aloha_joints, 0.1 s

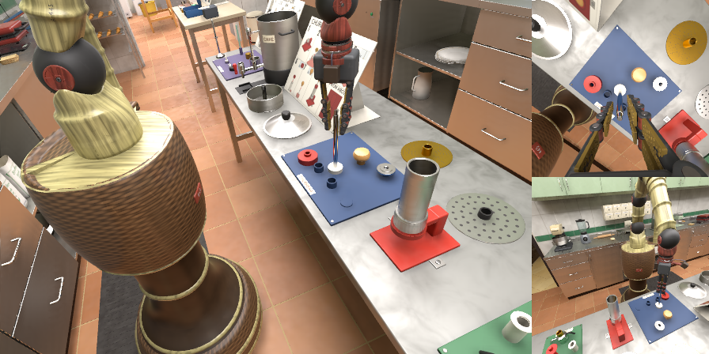R joints -9 17 31 92 0 39 120, 597 85 161, 0 0 -100, 93 -37 0, 28. Torso joints 259. Base. Camera 518 -597 584, -14 75 -65, 99 6 -14
[-0.151, 0.289, 0.548, 1.606, -0.002, 0.682, 2.099, 0.21, 0.259, 0.000, 0.000, 0.000]

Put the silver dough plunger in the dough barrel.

[-0.151, 0.290, 0.548, 1.606, -0.002, 0.683, 2.100, 0.00, 0.259, 0.000, 0.000, 0.000]
